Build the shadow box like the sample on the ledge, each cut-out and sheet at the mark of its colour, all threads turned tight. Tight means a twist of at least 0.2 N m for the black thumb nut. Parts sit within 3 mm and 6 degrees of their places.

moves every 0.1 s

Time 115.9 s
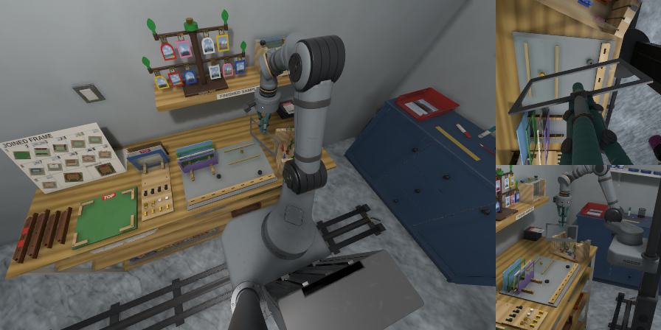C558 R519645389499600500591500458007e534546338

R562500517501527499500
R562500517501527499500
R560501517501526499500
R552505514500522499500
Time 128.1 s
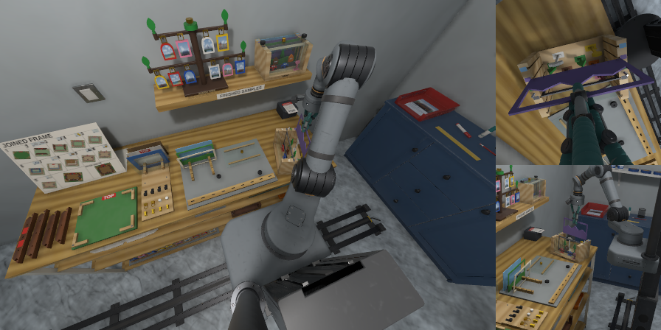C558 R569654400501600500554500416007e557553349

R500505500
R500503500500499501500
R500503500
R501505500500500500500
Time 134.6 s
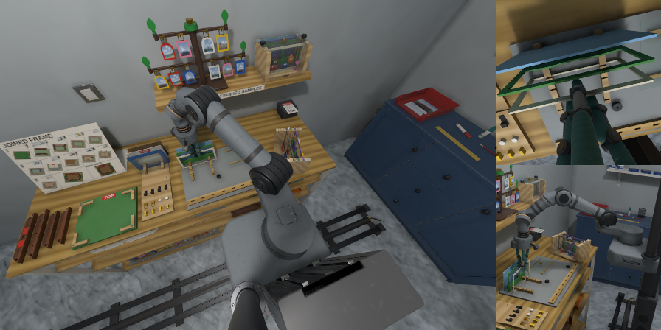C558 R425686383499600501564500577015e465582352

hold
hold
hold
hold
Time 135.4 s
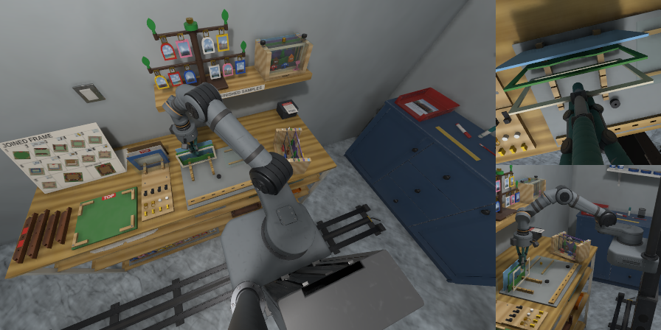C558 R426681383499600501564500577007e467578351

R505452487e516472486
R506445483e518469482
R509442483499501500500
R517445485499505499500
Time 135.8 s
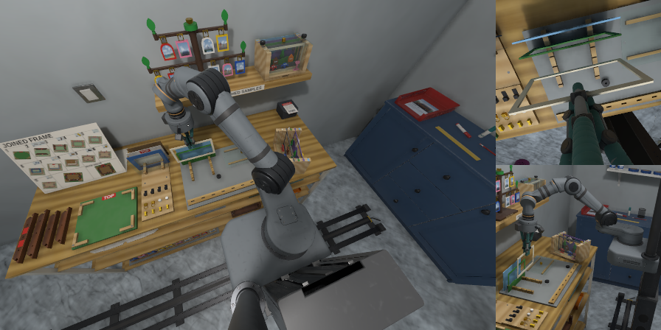C558 R428661378498600501564500577007e474564343

R528452490499511499500
R545471499499518499500
R557490508498524499500
R563499514498528500500
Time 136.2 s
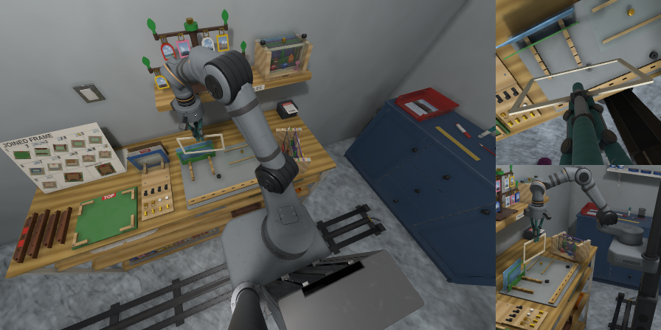C558 R446644376499600501581501559007e489553340

R563501514499528499500
R563500512500528499500
R562499512500528499500
R563500513500528499500
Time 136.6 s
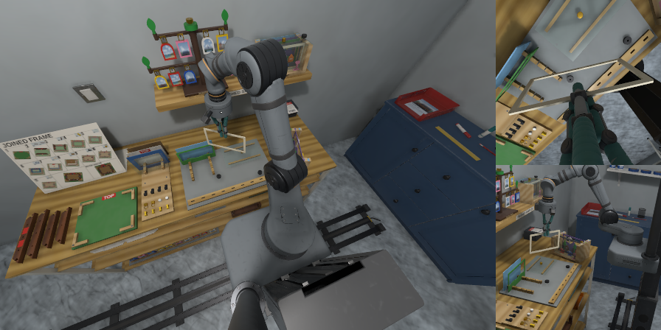C558 R473644382499600501598501520007e507548339

R563500514499527499500
R562500514499527499500
R561500513500527499500
R561500512500527499500
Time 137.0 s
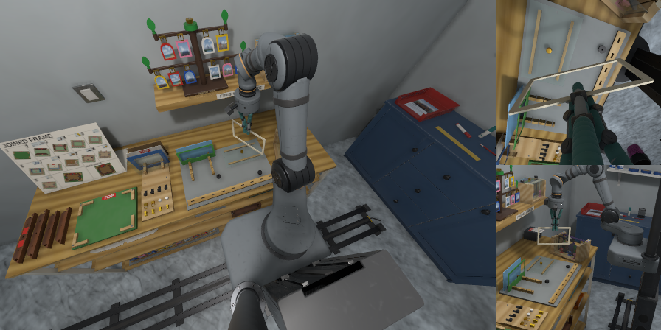C558 R500645388499600500598501478007e522546339

R561500512500527499500
R562501513500528499500
R563501513500528499500
R562500513500527499500
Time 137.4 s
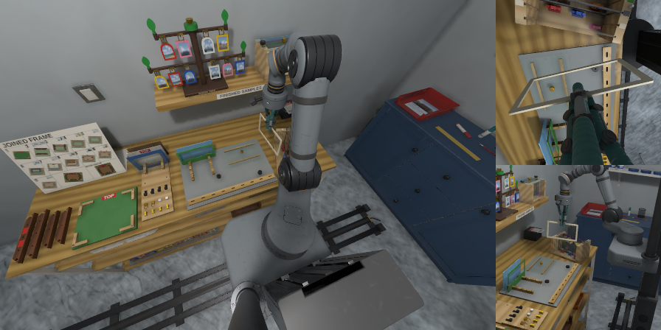C558 R527645394500600499580500440007e535546341

R560500513501526499500
R549506510501522499500
R536511508501516499500
R518518504500508499500
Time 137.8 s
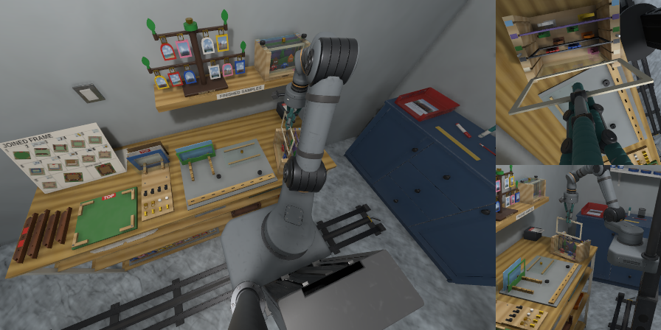C558 R549647399500600500556500417007e544549345

R505521501e506506508
R499514500
R499504500501500500500
hold
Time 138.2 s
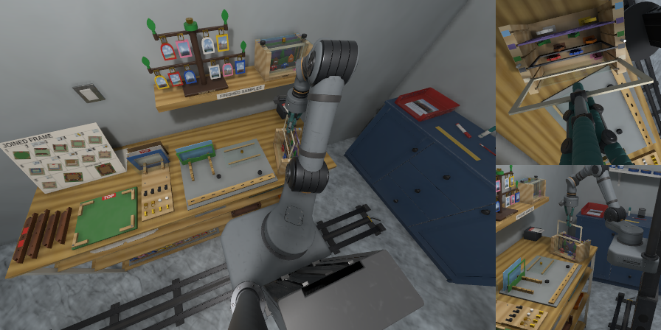C558 R550653399500600500554500416007e546551348

hold
R499502500
R499504501500499500500
R499504501
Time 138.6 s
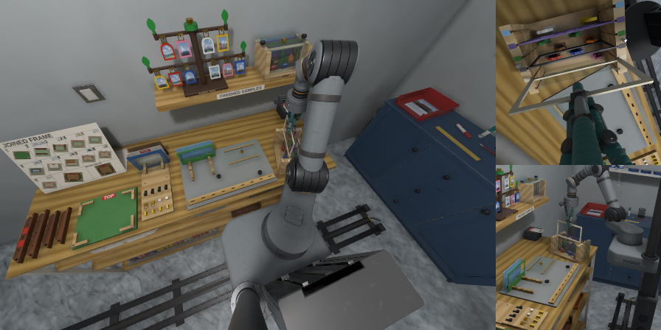C558 R550654399500600500554500416007e546551348

R499503500
R500504500
R500505500
R500506500
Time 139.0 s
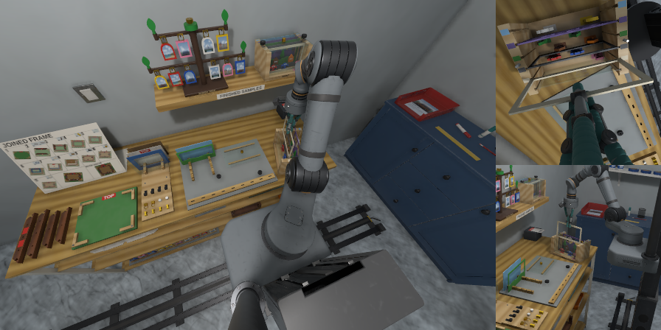C558 R550655399500600500555500416007e546551349

R500506500
hold
hold
hold
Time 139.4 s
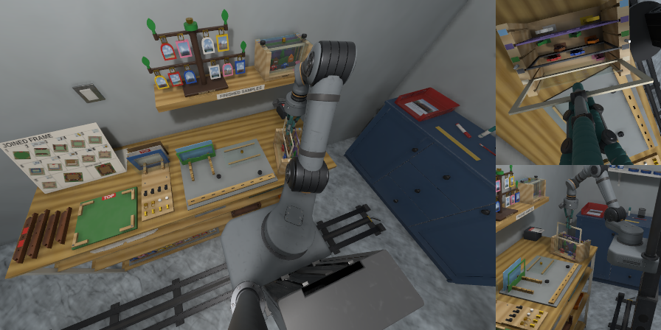C558 R550657399500600500555500416007e546552349

R500515500
R500530500
R500539500
R500540500
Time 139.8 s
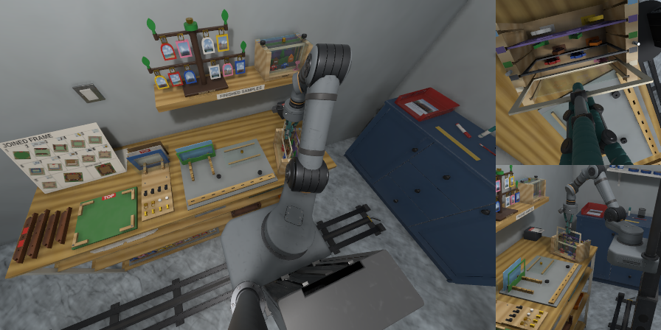C558 R550668399500600500555500416007e547556355

R500539500
R500535500
R499527500
R499519500501500500510
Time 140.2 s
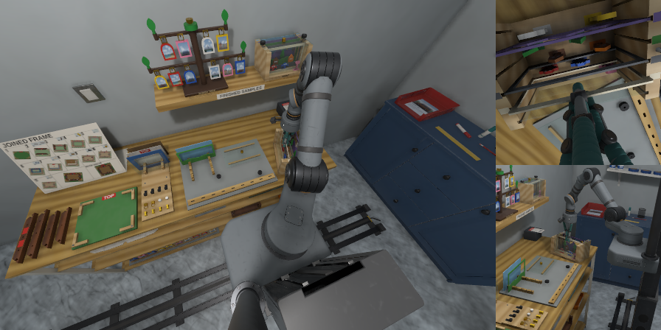C558 R550683399500600500555500416007e547563363

R500509500501500500509
hold
hold
hold
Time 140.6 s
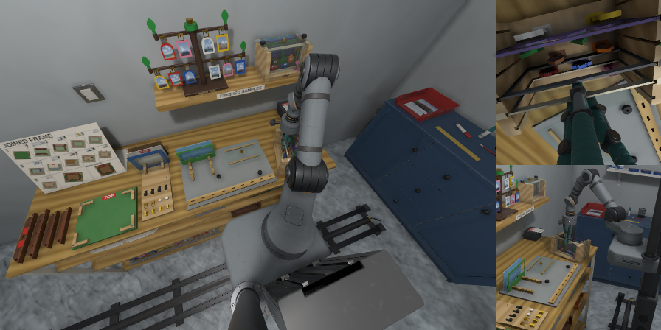C558 R550685399500600501555501416016e547564364

hold
R500486500
R498471500500499500500
R489460499500495500500
